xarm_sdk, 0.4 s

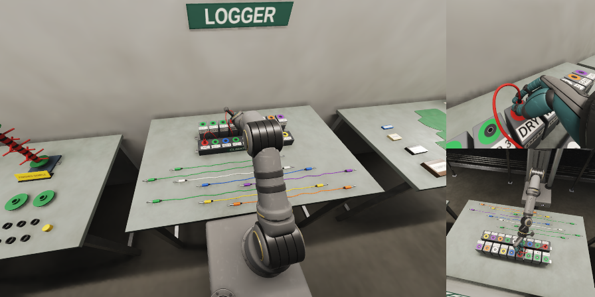R 705 -18 976, 58 40 -71, 57 -82 0, 0, tips 13 34 103, 19 45 105, 6 38 53. Base. Camera 17 148 1546, 63 -10 -77, -16 -99 0
arm.set_servo_cartesian([705.5, -17.5, 976.4, 179.6, -45.1, 35.1])
arm.set_gripper_position(0)
arm.move_thumb(12.6, 33.9, 103.4)
arm.move_index(19.1, 45.4, 104.9)
arm.move_middle(5.7, 38.0, 52.9)
base.move(0.0, 0.0, 0.0)

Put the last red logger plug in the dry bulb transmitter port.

arm.set_servo_cartesian([703.2, -20.5, 971.1, 179.7, -44.9, 34.7])
arm.move_thumb(17.6, 65.8, 83.4)
arm.move_index(20.5, 12.4, 81.8)
arm.move_middle(5.7, 37.5, 53.3)
base.move(-0.1, -0.1, 0.0)
